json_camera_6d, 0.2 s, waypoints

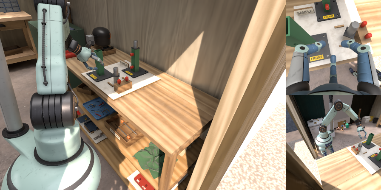R -285 -199 1103, 58 39 71, 12 82 -55, 48, tips 0 -32 146, 28 16 146, -28 16 146. Base. Camera 630, 5 -82 -57
{"arm": {"position": [-0.285, -0.199, 1.103], "rotation": [0.803, -0.405, -0.437, 0.115, 0.825, -0.553], "gripper": 0.048, "thumb": [0.000, -0.032, 0.146], "index": [0.028, 0.016, 0.146], "middle": [-0.028, 0.016, 0.146]}, "base": [0.000, 0.000, 0.000]}

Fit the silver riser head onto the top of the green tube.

{"arm": {"position": [-0.270, -0.200, 1.093], "rotation": [0.859, -0.189, -0.476, -0.115, 0.834, -0.540], "gripper": 0.052, "thumb": [0.000, -0.034, 0.146], "index": [0.030, 0.017, 0.146], "middle": [-0.030, 0.017, 0.146]}, "base": [0.000, 0.000, 0.000]}
